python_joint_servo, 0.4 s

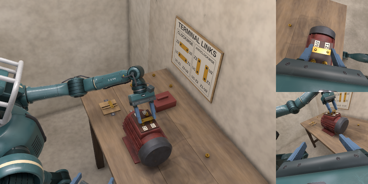R joints -38 49 69 138 -55 69 -39, 297 -290 229, 57 75 -34, 81 -58 7, 110. L joints 86 -6 -43 39 -102 92 -49, 597 -81 214, 0 -60 -80, -100 0 0, 59. Torso joints 259. Base. Camera 225 -825 1074, 31 70 -65, 92 -40 0
right.servo_j([-0.667, 0.860, 1.198, 2.413, -0.962, 1.204, -0.680])
right.gripper.move(0.110)
left.servo_j([1.509, -0.099, -0.754, 0.681, -1.778, 1.604, -0.864])
left.gripper.move(0.059)
torso.move(0.259)
base.move(0.000, 0.000, 0.000)

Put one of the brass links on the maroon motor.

left.servo_j([1.486, -0.091, -0.761, 0.700, -1.781, 1.593, -0.864])
left.gripper.move(0.049)
